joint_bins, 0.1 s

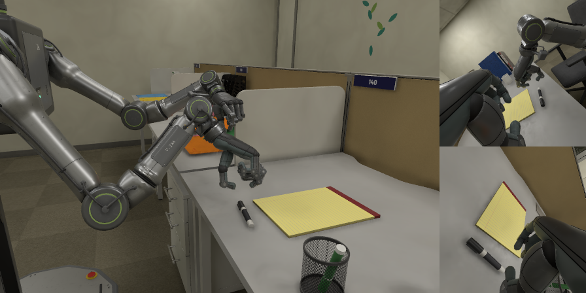R joints 27 17 109 -9 -102 4, 660 -391 86, -6 -35 -93, 99 -17 0, 22, tips 20 28 128, 20 84 129, 7 52 89, -12 48 79, -26 47 71. L joints 55 -7 66 56 -85 -55, 712 -145 186, 4 -40 -91, -3 91 -40, 24, tips 19 -27 128, 20 -85 130, 7 -52 88, -12 -47 79, -25 -46 71. Torso joints 677. Camera 347 -1085 437, 32 90 -29, 94 -34 -1

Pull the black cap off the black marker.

128 128 128 128 128 128 49 128 128 128 128 128 128 128 128 128 128 128 128 128 128 128 128 128 128 128 128 128 53 128 128 128 128 128 128 128 128 128 128 128 128 128 128 128 128
